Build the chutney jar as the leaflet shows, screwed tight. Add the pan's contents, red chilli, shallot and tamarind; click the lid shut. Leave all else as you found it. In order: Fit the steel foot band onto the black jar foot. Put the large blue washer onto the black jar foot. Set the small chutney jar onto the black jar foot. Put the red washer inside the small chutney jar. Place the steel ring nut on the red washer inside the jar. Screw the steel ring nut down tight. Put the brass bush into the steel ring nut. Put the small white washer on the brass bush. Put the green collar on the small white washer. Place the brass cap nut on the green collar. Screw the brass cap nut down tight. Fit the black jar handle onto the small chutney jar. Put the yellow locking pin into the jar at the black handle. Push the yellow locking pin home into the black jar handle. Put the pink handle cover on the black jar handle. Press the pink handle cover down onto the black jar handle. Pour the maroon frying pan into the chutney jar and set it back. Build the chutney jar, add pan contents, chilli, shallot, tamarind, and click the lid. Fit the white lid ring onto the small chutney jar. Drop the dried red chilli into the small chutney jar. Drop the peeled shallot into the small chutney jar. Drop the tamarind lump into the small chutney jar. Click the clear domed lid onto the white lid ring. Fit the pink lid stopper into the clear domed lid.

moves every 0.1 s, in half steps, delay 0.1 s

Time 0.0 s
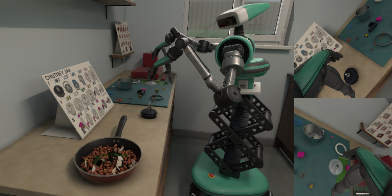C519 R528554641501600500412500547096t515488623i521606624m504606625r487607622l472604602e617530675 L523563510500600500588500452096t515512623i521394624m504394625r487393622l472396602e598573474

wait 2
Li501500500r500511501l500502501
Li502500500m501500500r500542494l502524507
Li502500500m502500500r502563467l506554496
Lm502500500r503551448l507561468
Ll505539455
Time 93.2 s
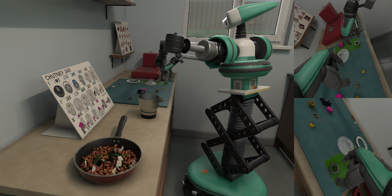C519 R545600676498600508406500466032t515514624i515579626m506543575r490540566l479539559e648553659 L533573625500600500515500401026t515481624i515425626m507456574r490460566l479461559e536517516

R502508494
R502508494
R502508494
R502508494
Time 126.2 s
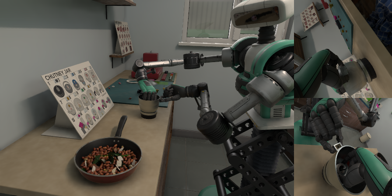C519 R507598502494600496557500418017t515524624i515569625m506544567r490540559l479540554e570543551 L524589507409532475526500403012t515472624i515435625m507455563r490457556l478459551e564582412

R502502500500608500500m500501498l500501498
R502502500498604500500m500501498r499501499
R500502500498598502500e549482554
R500504500498592502500
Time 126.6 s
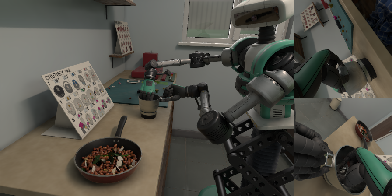C519 R507598502492600502485501401017t514524624i515569625m506545564r490541557l478541551e582543569 L524589507408532475526500403012t515472624i515435625m507455563r490457556l478459551e564582412

R500504500500588502500t503517496r500501499
R500504500500588500500
R500504500500590500500
R500504502502594500500
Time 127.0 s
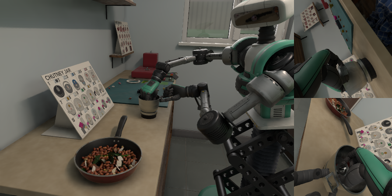C519 R507597502494600506428500431017t514524624i515569625m506545563r490542556l478541551e587539574 L524589507408532475526500403012t515472624i515435625m507455563r490457556l478459551e564582412

R500504502502600502500
R498504502502606502500
R498504502502608502500
R498504502502608500500
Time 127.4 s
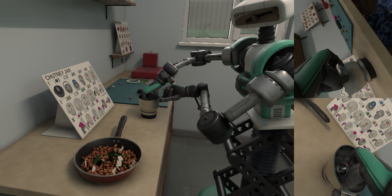C519 R507597502499600508400500494017t515524624i515569625m506545563r490542556l478541551e583541569 L524589507408532475526500403012t515472624i515435625m507455563r490457556l478459551e564582412

R498504502502602500500
R500502502504590500500e456514427
R500502502504566500500
R500502500502534500500
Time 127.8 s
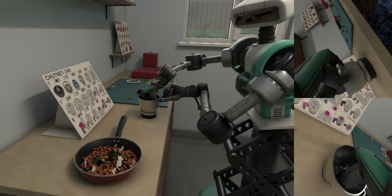C519 R507598502504600506422500562018t515524624i515569625m506545563r490542556l478541551e573546555 L524589507408532475526500403012t515472624i515435625m507455563r490457556l478459551e564582412

hold
R502502502502502498500
hold
R500502500
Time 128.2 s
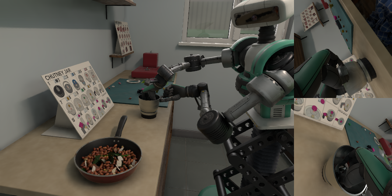C519 R507598502505600506432499573018t515524624i515569625m506545563r490542556l478541551e571546551 L524589507408532475526500403012t515472624i515435625m507455563r490457556l478459551e564582412

hold
Rt501510498i501490498
Rt500501500i500499500
Rt500499500i500501500
Rt500499500i500502500
Rt500498500i500502500
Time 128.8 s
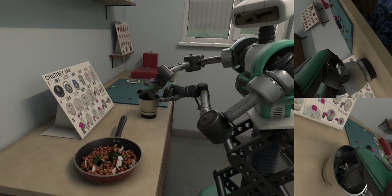C519 R507598502506600506432499573020t515522625i515570625m506545563r490542556l478541551e571546551 L524589507408532475526500403012t515472624i515435625m507455563r490457556l478459551e564582412

Rt500498500i500502500
Rt500496500i500503500
Rm500499502r500499502l500499501
Rt500498500i500502500m500499506r500499504l500499503
Rm500498507l500499503
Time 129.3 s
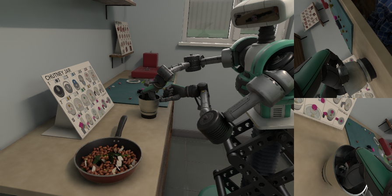C519 R507598502506600506432500573026t515518624i515574625m507544564r490542557l478541552e571546551 L524589507408532475526500403012t515472624i515435625m507455563r490457556l478459551e564582412

R500500500500486500500m500499507r500499506l501499505
R500500500498458500500m500500505r500499505
R502498500498430500500m500501504r500499505l500500503e531484560
R502498500498408500500r500500502l500500502
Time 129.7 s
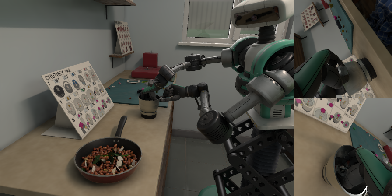C519 R507598502505600507419500558026t515518624i515575625m506543572r490540564l479540557e572546554 L524589507408532476526500403012t514472624i515435625m507455563r490457556l478459551e564582412

R502500500500396500500r500500502l500500502
R504500500500392500500r500500501e556482568
R504500500498394498500l500499502
R504498500498394498500
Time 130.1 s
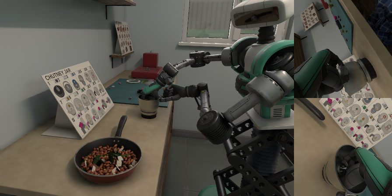C519 R507598502499600509401501487026t515518624i515575625m507543574r490540566l479540559e582542568 L524589507408532476526500403012t514472624i515435625m507455563r490457556l478459551e564582412

R502498502496398500500e526478526 L500500498
R500498502496408500500l501500500
R500498502496416500500
R500498500498414500500
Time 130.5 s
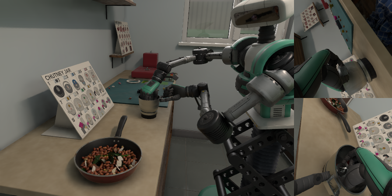C519 R507598502495600507433501426025t515519624i515575625m507543574r490540566l479539560e587538574 L524589507408532476526500403012t514472624i515435625m507455563r490457556l478459551e564582412

R500498502498412500500t500499500
R500498502498408500500
R500498502498400500500e449514446
R500498500498394498500
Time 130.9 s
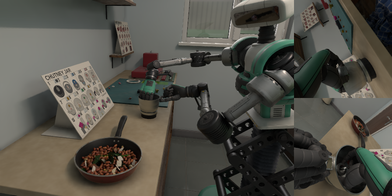C519 R507598503492600502491501400025t515519624i515575625m507543574r490540566l479539560e583542569 L524589507408532476526500403012t514472624i515435625m507455563r490457556l478459551e564582412

R498498500498392498500
R500498500500396498500t500499500
R500498500500410498500e446478402
R500498500500432498500t500499500
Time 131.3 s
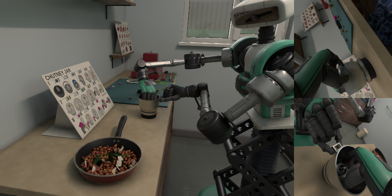C519 R507598503493600495562500422026t515518624i515575625m507543574r490540566l479539560e570543552 L524589507408532476526500403012t514472624i515435625m507455563r490457556l478459551e564582412

R500496500502464500500
hold
R500498502502498500500
hold
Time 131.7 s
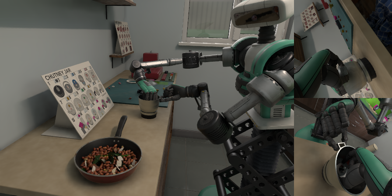C519 R507598503495600494579500438026t515518624i515575625m507543574r490540566l479539560e566540542 L524589507408532476526500403012t514472624i515435625m507455563r490457556l478459551e564582412

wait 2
Rt500501500
hold
R498500500
hold
